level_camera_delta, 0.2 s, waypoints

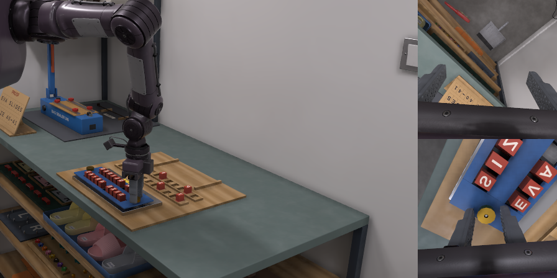R -174 633 1398, -1 100 0, 22 0 97, 34. L -895 319 1827, 0 100 0, -99 0 13, 110. Base. Camera 683, 2 31 95, 100 -5 0

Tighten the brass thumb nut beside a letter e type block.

R500477499500496500500 L500500500500500500500 B500500500
